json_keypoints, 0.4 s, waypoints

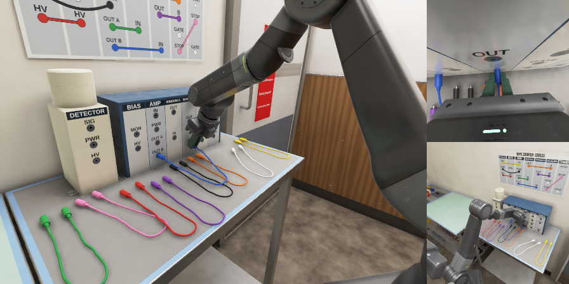R 380 -607 48, 31 -40 -86, -78 -62 0, 13. Base. Camera 449 134 345, -18 -92 -36, -98 18 3
{"arm": {"points": [343.1, -559.1, 151.8, 393.1, -596.4, 47.9, 367.4, -616.7, 48.1]}, "base": [0.0, 0.0, 0.000]}

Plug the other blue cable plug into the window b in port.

{"arm": {"points": [342.2, -557.7, 153.3, 397.8, -589.9, 49.2, 360.4, -619.4, 49.3]}, "base": [-0.1, 0.2, 0.000]}
